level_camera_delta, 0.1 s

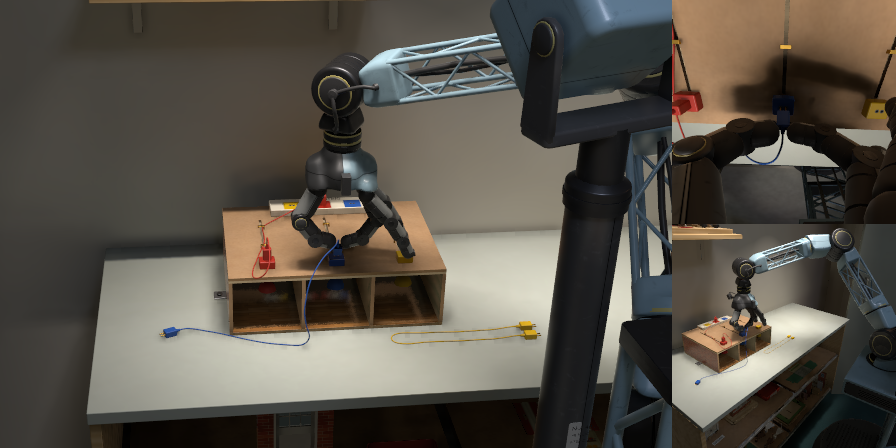R 25 835 1559, 0 100 0, 99 0 12, 6, tips 0 -17 158, 30 110 168, 0 13 161, -30 110 168. Base. Camera 985, 1 45 89, 100 -2 0

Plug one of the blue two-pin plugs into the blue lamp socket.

R499501502501500500494t500502499i500500501m500496498r500500500 B500500500
